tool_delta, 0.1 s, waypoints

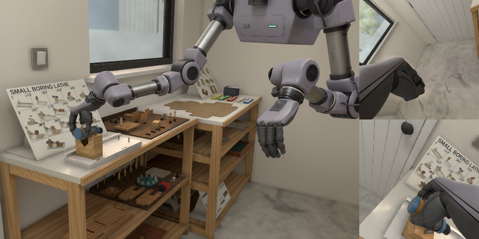R -355 369 1170, -3 100 -5, -89 0 45, 36, tips 15 21 124, 23 72 125, 5 72 126, -12 43 55, -28 40 50. L 249 280 794, 12 99 -12, 86 -4 52, 0, tips 15 -41 124, 21 -51 125, 5 -50 125, -11 -51 122, -29 -52 109. Base. Camera 493, 1 25 97, 100 -4 0

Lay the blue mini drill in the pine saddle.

R501499504500496500485t504537486i498480494m500480492r500500500l500500500 L501500500500499500500t500497498i500503499m500500501r500500500l500500500 B500500500
